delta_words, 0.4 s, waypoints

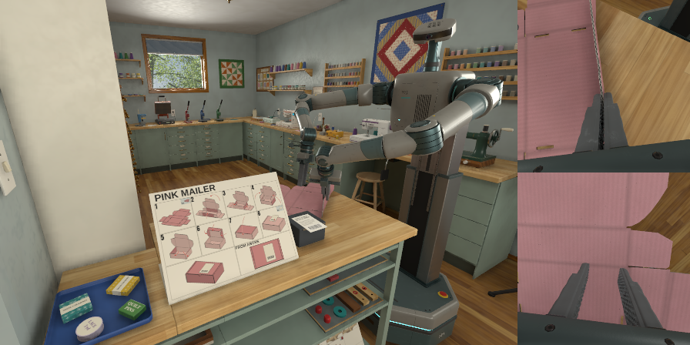R 225 484 1321, -11 99 -11, 48 15 86, 44. L 312 490 1143, 18 88 44, 92 1 -38, 3. Base. Camera 544, 0 30 95, 100 1 0

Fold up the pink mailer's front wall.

R left 74 up 1 away 69 tipnear 18 ccw 4 tipleft 17 close 1 L right 40 down 1 away 24 ccw 17 close 3 B500500500
